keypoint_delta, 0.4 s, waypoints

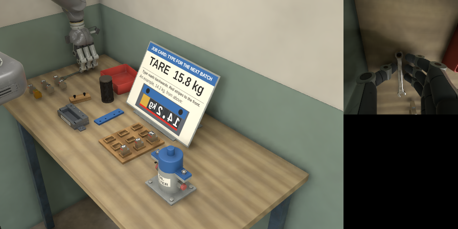R -392 793 1579, 6 100 -7, 64 -9 -76, 18, tips 0 -22 175, 30 19 177, 0 19 177, -30 21 178. Base. Camera 818, 0 56 83, 100 0 0

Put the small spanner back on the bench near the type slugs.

R500467499498500503505499495t500497501i500502501m500502500r500501500 B500500500
